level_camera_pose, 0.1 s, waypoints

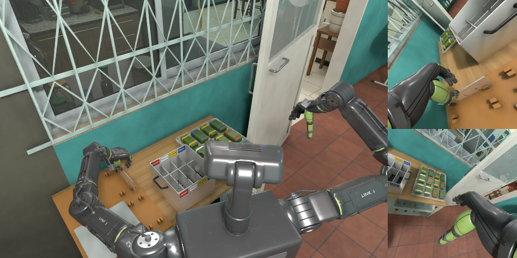R 397 639 816, 0 100 0, -28 0 96, 96, tips 15 -12 123, 21 106 124, 4 106 125, -13 107 122, -28 104 102. L -342 965 922, -5 99 16, -73 7 -68, 18, tips 15 -30 124, 24 -63 125, 7 -64 125, -10 -40 66, -21 -39 60. Base. Camera 1089, 0 62 78, 100 1 0
R599660454500600500472500596096t500500500i500500500m500500500r500500500l500500500 L415741481495599516427507432018t500500500i500500500m500500500r500500500l500500500 B500500500

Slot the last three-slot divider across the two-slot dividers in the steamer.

L414745480496599516423507437018
